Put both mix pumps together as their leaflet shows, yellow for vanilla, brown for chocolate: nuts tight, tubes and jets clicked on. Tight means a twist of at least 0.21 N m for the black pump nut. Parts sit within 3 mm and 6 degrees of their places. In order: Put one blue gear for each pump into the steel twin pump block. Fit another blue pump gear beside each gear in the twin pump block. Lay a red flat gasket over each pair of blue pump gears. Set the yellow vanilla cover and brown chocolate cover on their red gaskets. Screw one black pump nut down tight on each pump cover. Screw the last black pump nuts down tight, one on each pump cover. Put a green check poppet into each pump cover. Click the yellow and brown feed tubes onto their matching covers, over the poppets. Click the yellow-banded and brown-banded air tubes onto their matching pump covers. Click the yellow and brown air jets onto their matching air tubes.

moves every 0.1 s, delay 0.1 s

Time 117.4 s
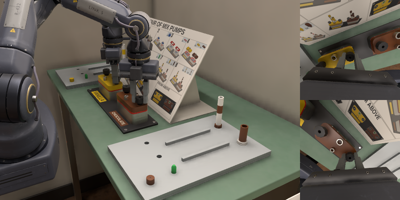C525 R492596449500600500597500477025e420506456 L469596494500600500502500400025e411518543

hold
hold
R499500499500501500514 L499500500500501500514
R499500499500501500512 L499500500500501500512
hold
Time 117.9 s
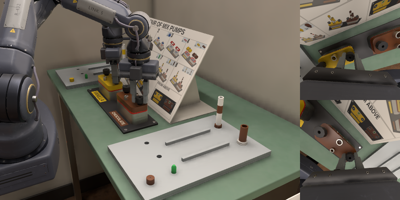C525 R492596449500600500597500476025e420507456 L469596494500600500501500400025e411518543

hold
L500499499
hold
hold
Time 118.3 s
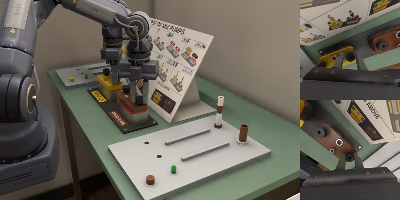C525 R492596449500600500597500476025e420507456 L469596494500600500501500400037e411518543

hold
hold
hold
R499498499 L499498499
R499493499 L499493499
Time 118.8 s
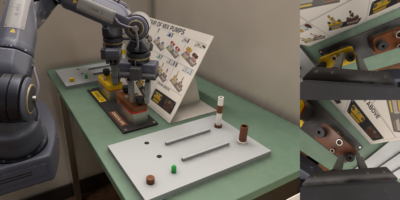C525 R492596449500600500597500475037e420507457 L469596494500600500500500400037e411518543

R500486497500499500500 L498487500500499500500
R502481493500493500500 L496481503500495500500
R504482486500487500500 L491480509500489500500
R508489472500480500500 L482484521501483500500e473488505
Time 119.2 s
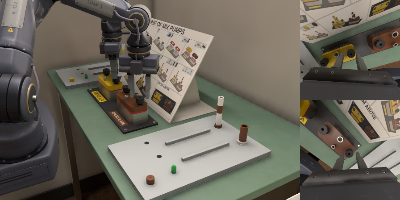C525 R492590447500600500598500482037e419505454 L468590495500600500506500400037e408516542

R512497460500475500500 L474491531500479501500
R515504453500471500500 L470498537500476501500
R517508450500469500500 L468501539500474500500
R517510449500469500500 L467503540500474500500
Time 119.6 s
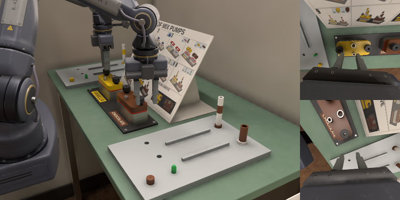C525 R498590430499600500598501520037e427497443 L457587509500600500537500407037e393510545

R517510449500468500500e533490466 L466503541500474500500
R517510447500467500500e532492464 L465504541500473500500
R517509447500467499500e531494461 L466506541501473501500
R517509448500468499500 L467511540501473501500
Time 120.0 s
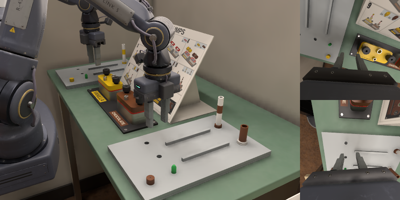C525 R505595408499600500578501563037e441492428 L443589527501600500570499429037e373503542

R516510450500469500500 L469517537500474500500
R515511454500471500500 L475523530500477500500
R513511461500474499500 L482526521500480500500
R508512475499481499500 L490522511501486500500
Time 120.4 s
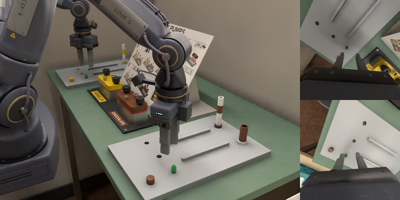C525 R511599388499600500544500590037e453492411 L432597541500600499591500459037e364500538

R502510489499489500500 L496514503501492500500
R500506496 L499507500500496500500
hold
hold
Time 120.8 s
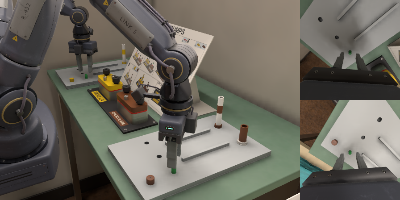C525 R513603383499600500530501595037e458493406 L431603543500600500595500469037e365501540

R499500500500500499493 L499500500501500500493
R500506499 L500506499
R500513499501500500500 L500512499
R500517499 L500516499
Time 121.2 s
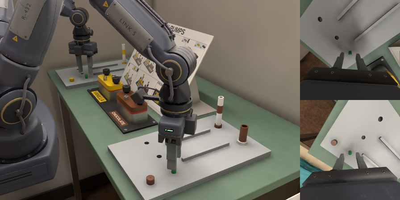C525 R513605383500600500530500595037e458494406 L431605543500600500595500469037e365502541

R499515499 L499515499
R499509500 L499509499
R499503500
hold
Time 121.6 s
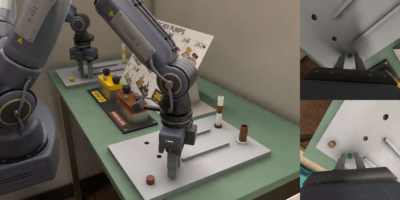C525 R513610383500600500530500595030e462496406 L431610543500600500595500469030e368505544

hold
L499500499
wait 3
R499499499500500500470 L500499500500500500470
hold
hold
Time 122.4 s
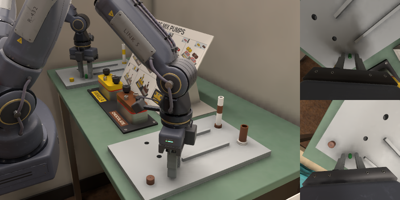C525 R513610383500600500530500595030e462496406 L431610543500600500595500469030e368505544

R499500500
hold
hold
R499497500 L499498499
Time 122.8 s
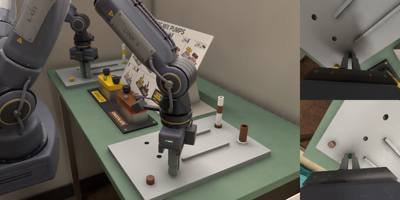C525 R513610383500600500530500595010e462496406 L431610543500600500595500469010e368505544

R499492500 L499495499
R499482500500497500500 L499488499
R499471502500491500500e481489497 L499481500
R496467510500482500500e475486495 L500475498500497500500
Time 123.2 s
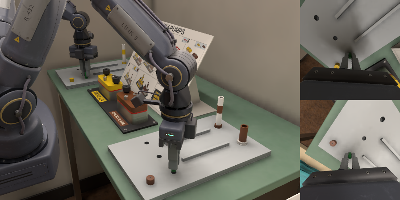C525 R513605383500600500527500596010e460495405 L431607543500600500595500469010e367504543

R492468522500472500500e470485492 L503470496500492500500
R488473534500465500500e470486490 L508468491500488500500
R484480543500462500500e474489491 L514470485500486500500
R483487548500461500500 L519476480500486500500
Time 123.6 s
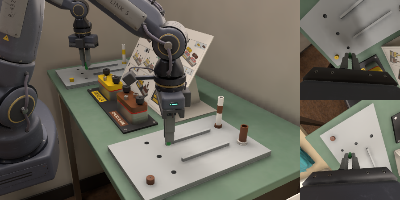C525 R509592394500600500485500599010e448489402 L433595541500600500598500482010e365499536

R483491549500460501500 L523481476500486500500
R482493550500460501500 L525486473499485500500
R483494549500461500500 L525490472499485500500e521507509
R482494549501461500500 L526493471500485500500e525508510
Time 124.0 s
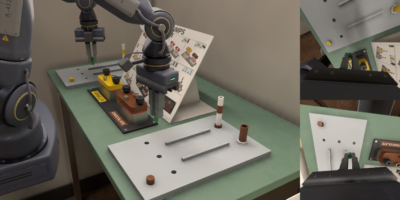C525 R503589416500600500432500574010e440486400 L443587530500600500600500503010e370498535

R482495549501461501500 L527495471500486500500
R483495549501461500500 L528496471500486499500
R483494550500460500500 L527496471500485499500
R482494549500461500500e500502518 L525497472500486500500
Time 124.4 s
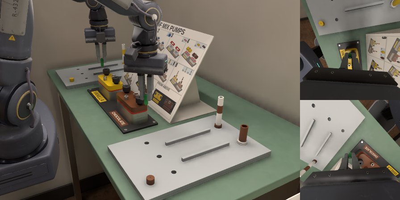C525 R496587437500600500403500524010e439486403 L455585518500600500597500524010e382501538

R482495549500461500500e501503520 L524499475500487500500
R485498544501465500500e503504519 L519503480500489500500
R487503535501471501500 L513507485500491499500
R491508523501479501500 L507509490500494499500
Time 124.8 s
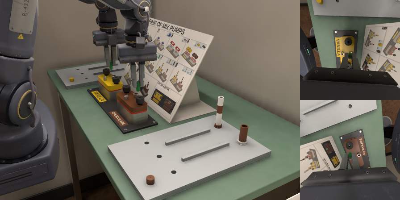C525 R490586457500600499404500470010e440487411 L464586508499600500591501541010e394503537

R495511511501487500500 L503509495
R498509503500494500500 L500506499500499500500
R499504500500498500500
hold
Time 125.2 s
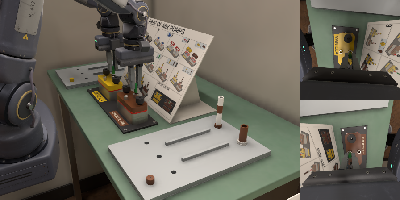C525 R488590462499600499411499455010e442488415 L465589507500600500589500545010e398505537

R499500499
hold
L500500499
R500501501 L500501499
R500502501501500499500 L500503499500500499500
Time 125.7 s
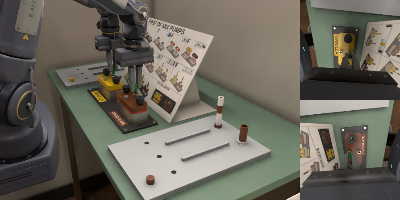C525 R488590462499600500411499454010e442488415 L465590506500600500589500545010e398505537

R499503500 L500504499
R499504499 L499504499
R499503500 L499503500
R499503500 L499503500
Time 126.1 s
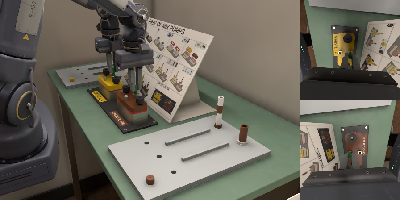C525 R488592462500600501411500454010e442489416 L465591506500600500589500545010e398505537

R499502499 L499502499
R499503499 L499503499
R500504499 L500504499
R500504499 L500504500
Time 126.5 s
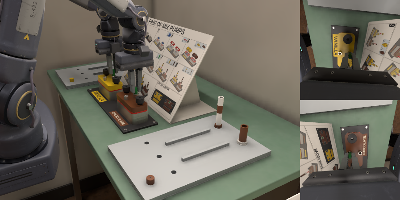C525 R488593462500600501411500454010e443489416 L465593506501600500589500545010e399505537

R499503499 L499502500
L499501499
L499500499
hold
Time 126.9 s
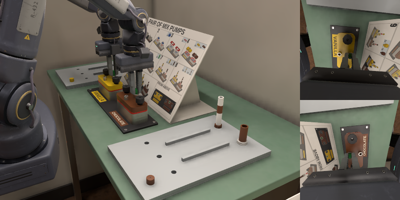C525 R488594462500600501411501454010e443489417 L465594506500600500589500545010e399506537

hold
R500500499500500500526 L499499499500500500526
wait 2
R499500500
hold
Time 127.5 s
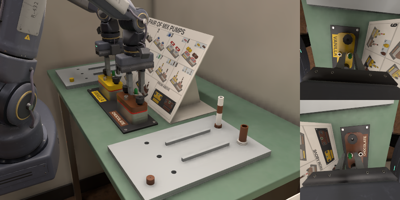C525 R488594462500600501411500454034e443489417 L465594506500600500589500545034e399506537

hold
R499497499 L500498500
R499491499 L500494500
R501485498 L499488500
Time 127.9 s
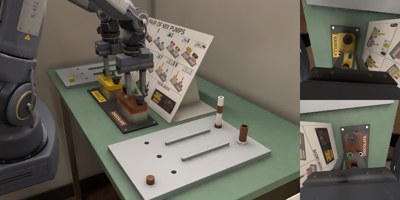C525 R488594462500600500411500454036e443489417 L465594507500600500589500545036e399506537

R506480495 L499481502
R514481490 L501480509
R526486483 L502484520
R535494477 L502490531
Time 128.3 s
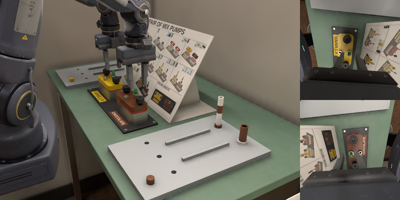C525 R491587460500600501411501454036e443488413 L466587508501600500589500545036e397504537

R541500472e517506500 L500495540
R542503471 L497498543e490506512
R544503470 L495499546
R544503471 L496500545
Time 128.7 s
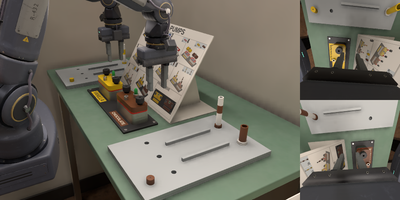C525 R508586449500600500411500454036e449490412 L466585524500600500589500545036e392505540

R544503471 L496500544
R543503471 L498501545
R543504471 L501501545
R544504471 L505501545
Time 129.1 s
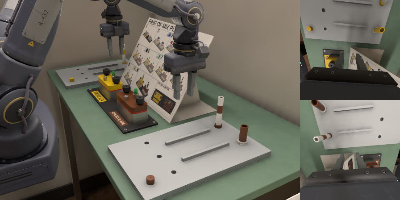C525 R526588437500600501411500454036e460496411 L466585543500600500589500545036e389508544

R543503472 L511501542
R544503471 L516504541
R543504471e531529500 L522507537
R541505471 L523511531
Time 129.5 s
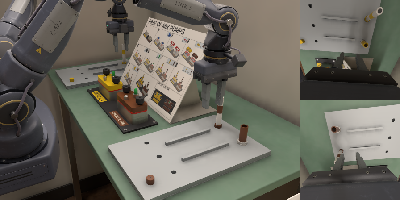C525 R545589425500600501411500454036e472505409 L470586562500600499589500545036e394514549

R537506475 L521516522
R528507481500500500500 L514517513501500500500
R516509489 L507513506
R506508495 L502508502
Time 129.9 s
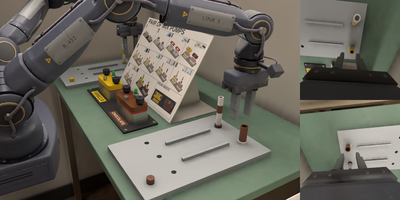C525 R560592414499600500411500454036e484517407 L479592572500600500589500545036e404524551

R501504499
R499501499 L499500499
hold
hold
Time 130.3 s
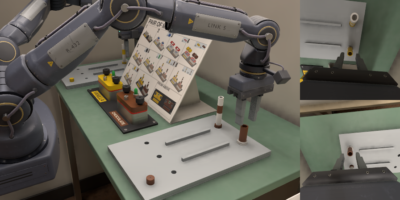C525 R562595413499600500411500454036e486520407 L480595573500600500589500545036e405525551

R499503500 L499504499
R499509500 L500510499e502508504
R499517500 L500517500
R499522499 L499522500
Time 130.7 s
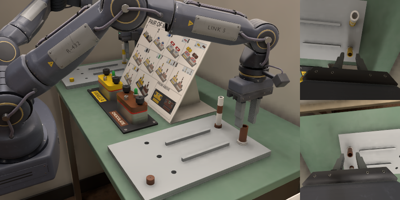C525 R562597413500600500411500454036e486520407 L480597573500600500589500545036e405526552

R498520499 L499520500
R498513500 L499513499
R499505500500500499500 L499505499
hold
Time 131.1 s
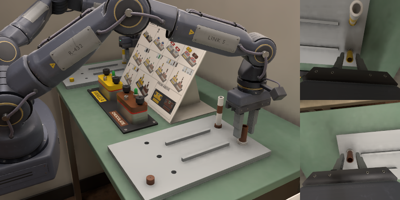C525 R562605413500600500411500454036e487522407 L480605573500600500589500545036e406529554

hold
hold
R499499500500500500464 L499499499500500500464
hold
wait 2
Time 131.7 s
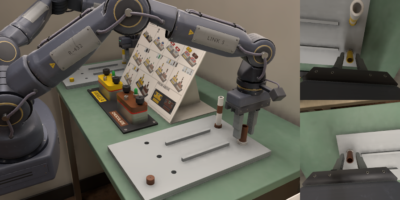C525 R562605413500600500411500454036e487522407 L480605573500600500589500545030e406530554

hold
hold
R499498499 L499499500
R499493499 L499495500
